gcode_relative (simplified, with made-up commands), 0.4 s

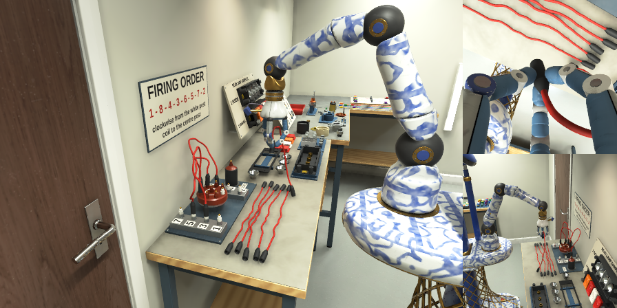R 479 -83 264, -1 9 -100, -10 -99 -8, 10, tips 0 -13 145, 12 8 145, -11 7 146. Base. Camera 271 894 623, 32 -87 -37, -94 -34 -3

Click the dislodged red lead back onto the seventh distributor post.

G91 G1 X66.6 Y13.7 Z-27.6 A-4.9 B-3.4 C0.1 S27.9
M100 (thumb) 0.0 5.6 -4.7
M100 (index) -4.5 -3.8 -8.2
M100 (middle) 5.8 -4.0 -7.8
